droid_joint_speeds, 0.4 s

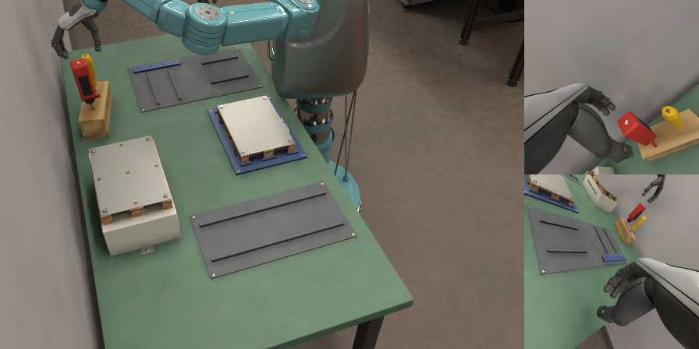R joints 86 73 -78 133 87 -56 2, 391 -199 123, 0 0 -100, 52 85 0, 26, tips 15 26 124, 24 67 126, 6 67 125. L joints 115 49 -91 78 69 -81 53, 631 371 264, 1 -1 -100, -91 -42 -1, 68, tips 15 -5 125, 23 -88 126, 6 -88 125. Torso joints 290. Base. Camera 38 1546 1016, 7 -71 -70, -100 -10 0

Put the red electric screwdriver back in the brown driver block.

[0.00, 0.00, 0.00, 0.00, 0.00, 0.00, -0.01, 0.72, 0.000, 0.000, 0.000, 0.000, 0.000, 0.000, 0.000, 0.000, 0.000, 0.10, 0.30, 0.09, 0.55, 0.03, -0.25, 0.17, 0.29, 0.000, 0.000, 0.000, 0.000, 0.000, 0.000, 0.000, 0.000, 0.000, 0.000, 0.000, 0.000, 0.000]
